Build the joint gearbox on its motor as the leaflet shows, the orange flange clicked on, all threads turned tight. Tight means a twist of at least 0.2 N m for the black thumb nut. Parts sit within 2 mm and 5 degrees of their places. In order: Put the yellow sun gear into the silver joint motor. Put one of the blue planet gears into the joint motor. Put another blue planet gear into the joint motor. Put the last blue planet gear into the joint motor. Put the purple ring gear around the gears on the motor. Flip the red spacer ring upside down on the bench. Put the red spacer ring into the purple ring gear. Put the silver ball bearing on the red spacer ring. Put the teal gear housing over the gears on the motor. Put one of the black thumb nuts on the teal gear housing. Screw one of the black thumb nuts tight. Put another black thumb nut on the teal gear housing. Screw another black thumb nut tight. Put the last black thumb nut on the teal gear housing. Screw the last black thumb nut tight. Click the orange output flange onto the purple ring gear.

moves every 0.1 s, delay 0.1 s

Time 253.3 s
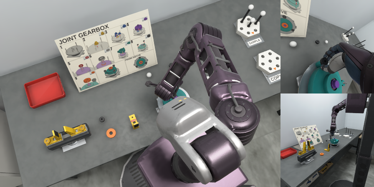C571 R530772351500600500558500582019t512522604i520554605m506553605r492534554l482533549e546672351

R499499499500560500500t503514496i499493498m499493497r500500498l501501498
R500500499500561500500t504515496i499492498m500492497r500500498e497504498
R500499500500561500500t504516496r500500498l500500498
R500499500500562500500t504517495r500500498l500500498e500501500
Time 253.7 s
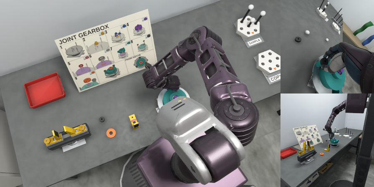C571 R530772350500600500599500517018t511522604i520554605m505552605r492534552l483534547e546676350

R500500500500561500500r500500498
R500499501500561500500
R500499501500561500500t505517495i498492497m500493497r500501498l500500498
R501500501500561500500
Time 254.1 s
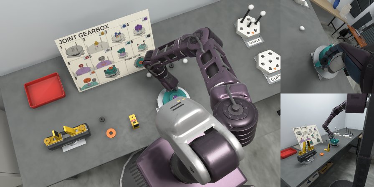C571 R530772350500600500578500437018t511522604i521554605m505552605r492534549l482534545e549677349

R501500500501561500500
R502500500501561500500
R502500500500561500500r500501499l500501500
R502499500500561500500
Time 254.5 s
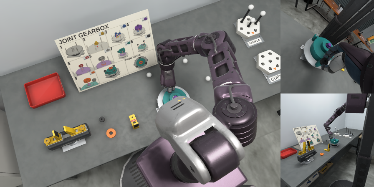C571 R529772350500600500506500400018t511522604i520554605m505552605r492535548l482534543e561679348

R503499499500561500500
R503500499500561500500
R503500499500561500500
R503500498500561500500
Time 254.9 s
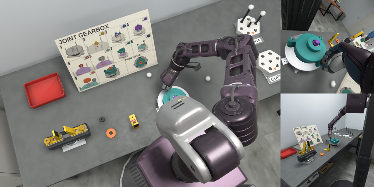C571 R529772351500600500430500429018t511522604i520554605m505552605r492535547l482535543e578678344

R502500498500562500500t505514496i499492498m500494497r499501500
R501499497500561500500t502506499i499497499m500497499r500501500
R501499497500558501500t500499500i500501500m500501500r500499500e504490503
R501499497500524501500t500497500i500503500m500503500r500499500
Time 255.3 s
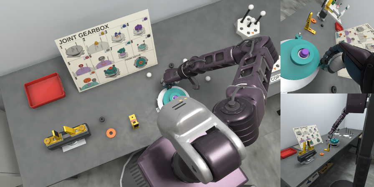C571 R530772351500600500400500504018t512522604i520554605m505553605r492536547l482535543e589673342

R500500497500478500500t500496500i500505500m500505500
R500500498500449499500t501495500i500505500m500507500r500500501l500500501
R502500499500441499500t501496500r500499505l501498503
R501499500500441500500t501499500m500503500l500498504
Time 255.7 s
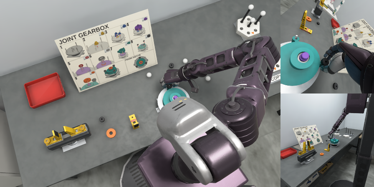C571 R530772351500600500400500495028t511518604i520559605m505558605r492535548l482535543e589675341

R499499500500440500500t501501500l500499503
R498499499500439500500r500500502
R498499499500439499500r500500502l501500501e454505515
R499499499500439499500l501500501
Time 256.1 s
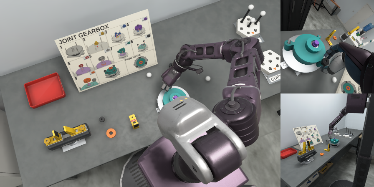C571 R530772351500600500436500423031t512517604i520561605m505561605r492534552l482533547e578679344

R499499500500440499500r500500502l500500501
R499500500500439500500l500500501e455499509
R499499500500439500500l500500502
R499499500501439499500r500500501e463491507
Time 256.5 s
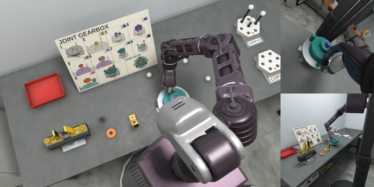C571 R530772350499600500514500401030t512518604i520561605m505561605r492534555l482533548e561680348

R499499499501439499500
R500499499500439499500
R500499499500439499500
R499499499500439500500
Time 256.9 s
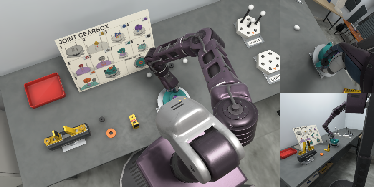C571 R530772351500600500583500444030t512518604i520561605m505561605r492534556l482533550e548677350

R499499499500440500500
R500500499500440500500
R499500499501441500500t500503500i500497500m500497500
R499499499501441500500t500504500i500495500m500495500
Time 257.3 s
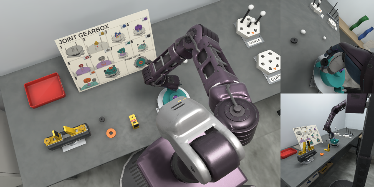C571 R530772351500600499597500526030t512518604i520561605m505561605r492534556l482533550e543674351

R499499498500442500500e510497502
R499499498500459500500t500499500i500495500m500495500
Ri500495500m500495500e511502500
Ri499500500m500495500
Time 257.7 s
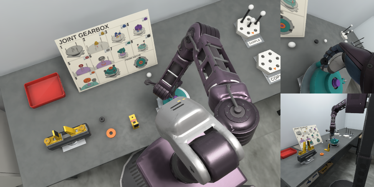C571 R530772351500600500554500584023t513520604i520556605m505556605r492534556l482533550e545672352

R499500499500500500500m500495500
Rt500503500i499497499m500499499
Rt501510499i500493499m500496498r500500498l500500499
R499500499500506500500t501516496i499490497m500493496l501500498
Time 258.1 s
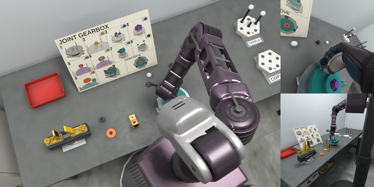C571 R530772351500600500550500586023t513519604i520556605m505553606r492534556l482533550e546672352

R499500499500526500500t501517495i499489497m500491496r500500497
R500500499500546500500t501514496m500491497l501500498
R500500499500558500500t503514496m500492497r500500498l500500498
R500499499500560500500t504516496m500491497r500500498l500500498e500507497
